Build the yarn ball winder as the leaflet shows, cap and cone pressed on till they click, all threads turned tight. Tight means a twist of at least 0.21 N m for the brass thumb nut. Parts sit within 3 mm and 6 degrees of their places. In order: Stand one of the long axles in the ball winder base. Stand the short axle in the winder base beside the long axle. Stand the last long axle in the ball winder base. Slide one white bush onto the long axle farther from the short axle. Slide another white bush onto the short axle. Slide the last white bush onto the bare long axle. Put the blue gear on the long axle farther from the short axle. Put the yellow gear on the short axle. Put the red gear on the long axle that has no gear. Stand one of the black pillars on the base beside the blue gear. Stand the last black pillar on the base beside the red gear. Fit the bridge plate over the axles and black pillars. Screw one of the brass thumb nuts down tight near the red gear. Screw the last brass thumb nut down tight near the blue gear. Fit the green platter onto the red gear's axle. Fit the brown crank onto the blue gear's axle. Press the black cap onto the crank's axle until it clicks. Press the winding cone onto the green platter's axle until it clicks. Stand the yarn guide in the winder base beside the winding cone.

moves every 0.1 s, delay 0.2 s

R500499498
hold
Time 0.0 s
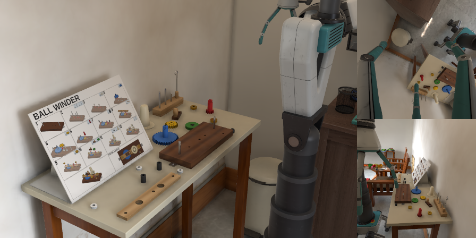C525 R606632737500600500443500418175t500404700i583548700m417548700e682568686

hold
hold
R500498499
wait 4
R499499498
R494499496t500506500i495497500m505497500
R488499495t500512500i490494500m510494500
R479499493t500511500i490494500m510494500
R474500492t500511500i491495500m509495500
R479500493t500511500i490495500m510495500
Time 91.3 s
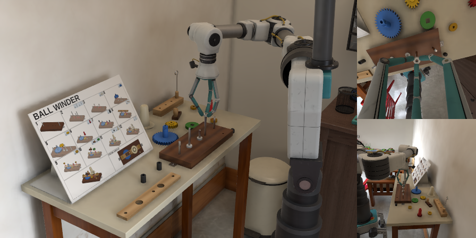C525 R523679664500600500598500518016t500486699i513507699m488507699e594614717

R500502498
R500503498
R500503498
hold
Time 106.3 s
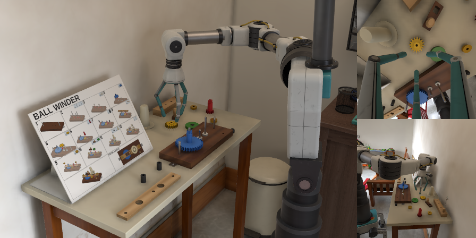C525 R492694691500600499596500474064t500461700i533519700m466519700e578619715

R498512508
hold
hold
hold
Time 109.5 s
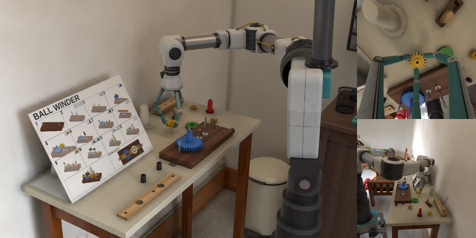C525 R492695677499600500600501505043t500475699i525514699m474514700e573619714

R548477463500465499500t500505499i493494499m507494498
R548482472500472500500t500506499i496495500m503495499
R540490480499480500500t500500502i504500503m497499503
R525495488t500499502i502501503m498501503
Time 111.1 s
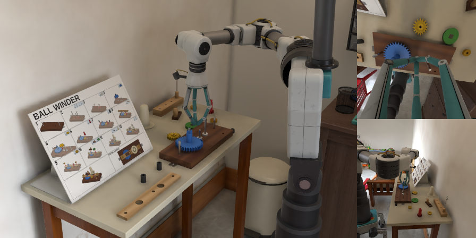C525 R514685658500600500580500560000t500495699i505503700m495503700e580617715

Rt500506498
hold
R500497499500499500500t500504499i494496498m505497498
R497490501500498500500t500493500i505502499m495503500
R491484504500493500500t500476501i520511500m480511501
R482483510500484500500t500471500i528516500m473516500
R473488515500473500500t500477500i522513500m479512500
R466496520500462500500
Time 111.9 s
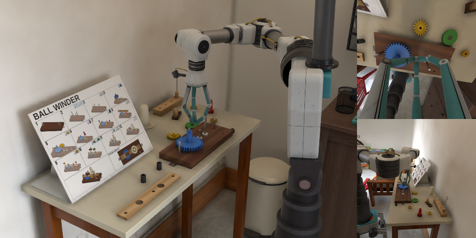C525 R512682659500600500578500563030t500477700i517510700m482510700e579616715

R463505521500455500500
R465517520500451500500
R470527517500454501500
R479535512500465501500
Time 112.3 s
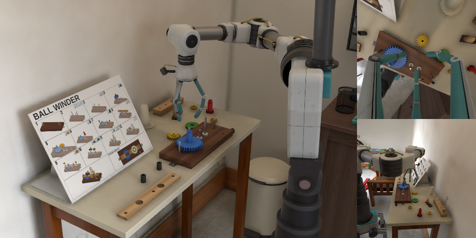C525 R501682665501600499545500589064t500461700i534519700m467519700e573617714

R487536508501477501500e496510498
R494533503e499508499
R497527501
R499519499
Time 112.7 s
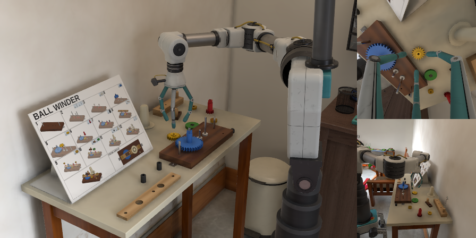C525 R494693669501600499508500600064t500461700i534519700m467519700e571620713

R500513499
hold
hold
hold
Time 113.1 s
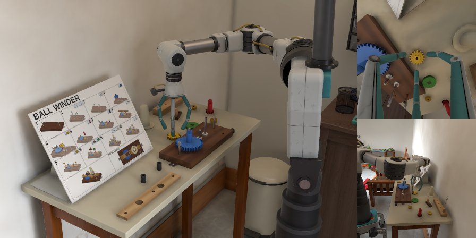C525 R493700670500600500506500600064t500461700i534519700m467519700e570622713

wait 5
R501502499
R501506499
R501510499
R501512499t500504500i497499500m503498500
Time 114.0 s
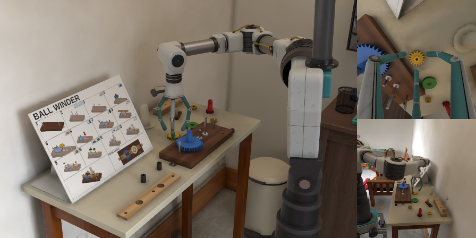C525 R493701670500600500506500600064t500461700i534519700m467519700e571622713

R501511498t500506500i496497500m505497500
R501509499t500506500i496497500
Rt500506500i496497500m505497500
Rt500506500i495498500m505497500
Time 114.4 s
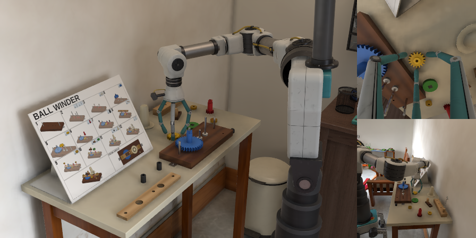C525 R493705670500600500506500600056t500466700i531517700m470517700e571623712

Rt500506500i495498500m505497500
Rt500503499i498499499m503499499
Rt500506498i493495498m508495497
Rt500509497i488493497m513492496
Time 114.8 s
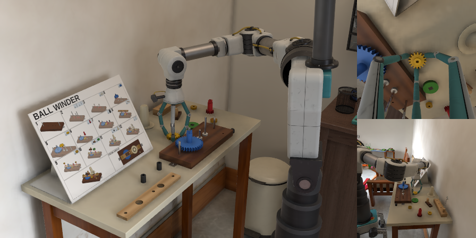C525 R493706670500600500506500600049t500471700i528516700m473516700e571624712

Rm512492497
Ri487495497m512494497
R501494498
R502485497i488496497m512495497
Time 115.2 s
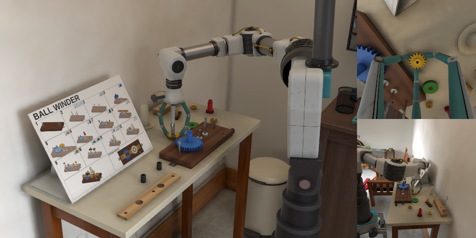C525 R493706670500600500506500600043t500475699i526514699m475514699e571624712

R506475495
R512467492
R521461487
R529457483
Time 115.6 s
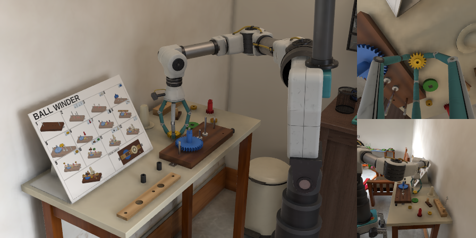C525 R494701669500600500506500600043t500475698i526514699m475514699e572622713

R536453479i487497497m512496497
R542448475
R544452474500501499500
R544461474
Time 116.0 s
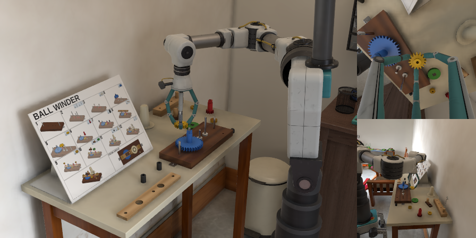C525 R503687664500600500506500600043t500475698i526514699m475514699e577617715

R536483479i488496497m513497497e517492504
R523509486
R510527493
R503533497
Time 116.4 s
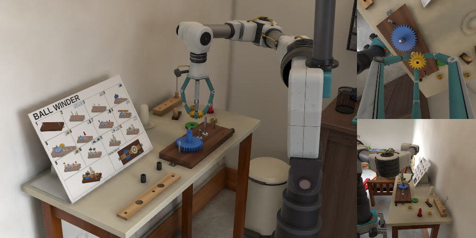C525 R517676657500600500507500600043t500475698i526515699m475515699e582614716

R501527499499500500500
R501519499t500504500i487497497
R501511499
hold
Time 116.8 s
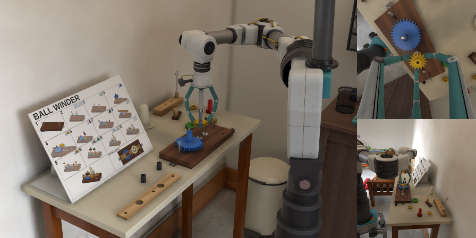C525 R518686656500600500507500600043t500475698i526515699m475515699e583617716

hold
hold
hold
hold
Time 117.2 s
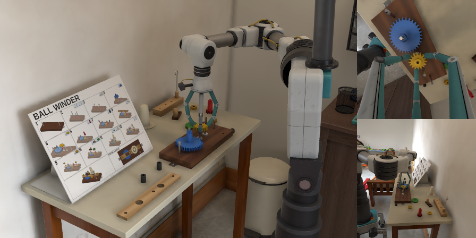C525 R518689656500600499507501600043t500475699i526515699m475515699e583618716

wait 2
R500499498501503500500
R499500498501505500500t500503499m514497497
R499500497500507500500
R499500497500507500500
R500501498
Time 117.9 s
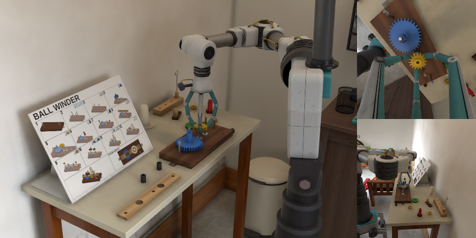C525 R518689656500600500511500599043t500475699i526515699m475515699e582618716

R500502498500503500500
R500503498t500502500
R500503498
R501502499
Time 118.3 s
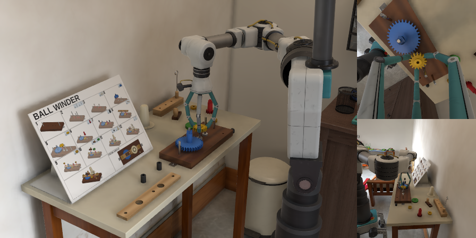C525 R518690655500600500516500599043t500475699i526515699m475515699e582618716

R501501499
hold
hold
hold
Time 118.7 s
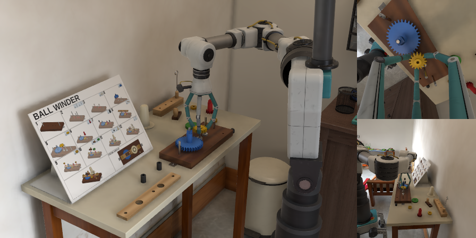C525 R518691655500600499516500599043t500475699i526515699m475515699e582618716

R501502498
R501505498
R500508498
R500509499500501501500
R500508499
R501506499i490498498m510498498
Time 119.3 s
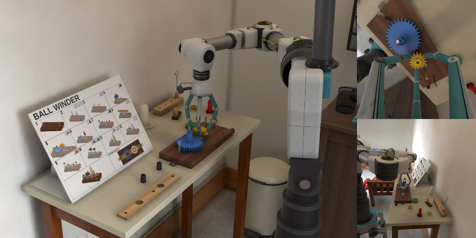C525 R518693655500600499516500599043t500475699i526515699m475515699e582619716

Rt500501500i497499500m503499500
Rt500499500i501500500m499500500
Rt500498500i501500500m499501500
Rt500498500i501501500m499501500
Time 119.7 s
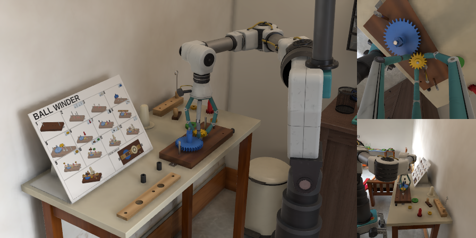C525 R518695655500600499517501599045t500475699i527515700m474516700e583620716

Rt500497500i502502500m498501500
Rt500493500i505503500m495503500
Rt500491500i507504500m492504500
Rt500493500i504502500m496502500
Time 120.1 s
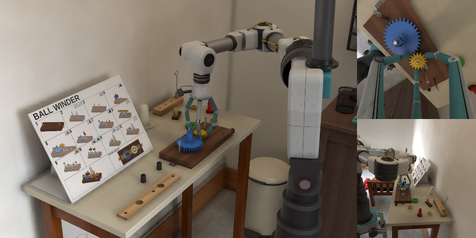C525 R518695655500600499517501599050t500471699i529517700m472517700e583620716

Ri500501500m499500500
Ri498499500m501499500
hold
hold
hold
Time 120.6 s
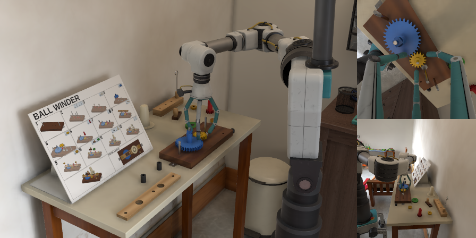C525 R518695655500600499517501599062t500463699i532519700m467519700e583620716

R500490499
R500479499t500502500i497498500m503499500
R501465501t500508500i493496500m507496500
R502456505t500512500i489494500m510494500
R505452518500498500500t500502500i498499500m501499500
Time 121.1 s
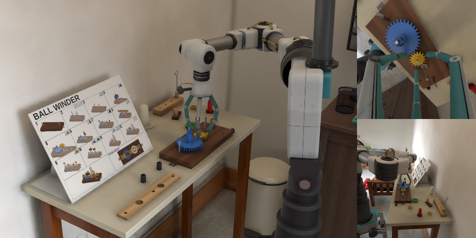C525 R517690655500600499517501599055t500466699i529517700m470517700e583618716

R508454534501496499500t500505499i493496498m507496498
R512469553500493499500t500502500i498498500m502499500
R514486568500491500500t500504500i497498500m504498500
R516503577500489500500t500501500i499499500
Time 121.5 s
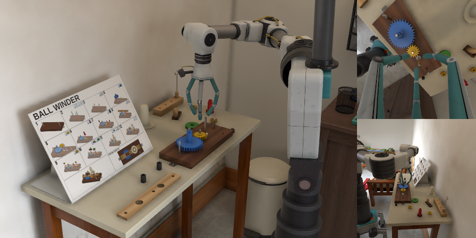C525 R519675665500600500513500599037t500475699i521512699m478513699e590614717

R517511580501488500500t500506499i492496498m507496498
R517515581501487500500t500501500i499500500m501499500
R517517580501487500500t500504499i495497499m505497499
R516516576501487500500t500498501i504502501m498501501
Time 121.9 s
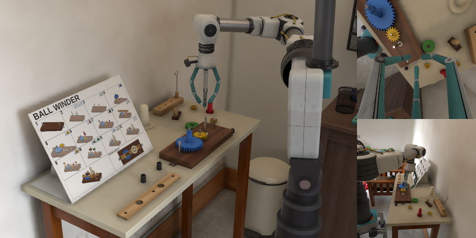C525 R524678691500600499500501600028t500479699i516510698m482510698e609612716

R515516571501489500500
R513514562501491500500
R512513554501493500500
R510512543501495501500
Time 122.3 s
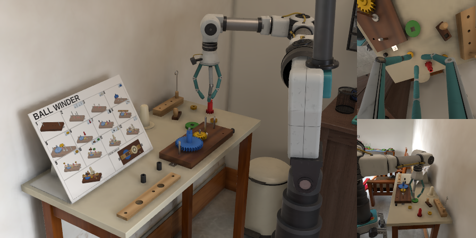C525 R529684715500600499487501599033t500477700i520511699m481511699e618611715

R508512534501496501500
R505510523
R503508513501499500500
R501505505
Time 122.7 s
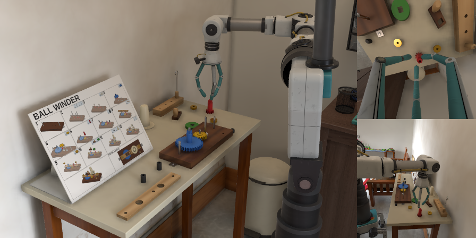C525 R532688728500600499482501598033t500477700i520511699m480511699e620611714

hold
hold
hold
hold
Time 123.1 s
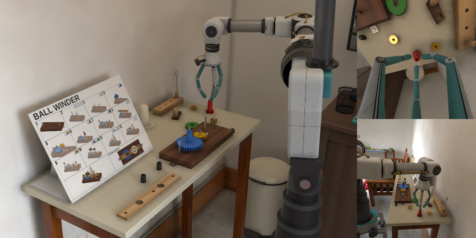C525 R532690730500600500482500598033t500477700i520511699m480511699e620611715

hold
R501498499
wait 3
R501503498
R501508498
R501516498
R501521499
R500523499
